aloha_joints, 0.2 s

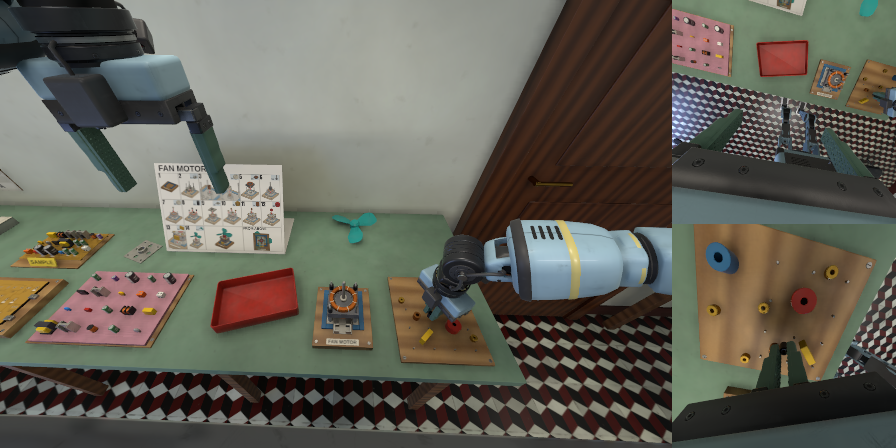R joints 110 44 -121 111 -98 62 -49, 423 -228 67, 0 0 -100, -89 -45 0, 10. L joints 130 44 -73 108 118 -115 72, 377 212 463, 0 0 -100, 0 -100 0, 110. Torso joints 479. Base. Head 2 42. Camera 146 2 607, 74 3 -67, 3 -100 0
[2.268, 0.774, -1.282, 1.878, 2.067, -2.000, 1.260, 1.00, 1.925, 0.769, -2.118, 1.929, -1.713, 1.090, -0.852, 0.09, 0.479, 0.000, 0.000, 0.000, 0.034, 0.734]

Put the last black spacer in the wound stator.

[2.262, 0.776, -1.285, 1.878, 2.063, -1.998, 1.257, 1.00, 1.999, 0.701, -2.081, 1.963, -1.633, 1.152, -0.883, 0.07, 0.480, 0.000, 0.000, 0.000, 0.034, 0.734]
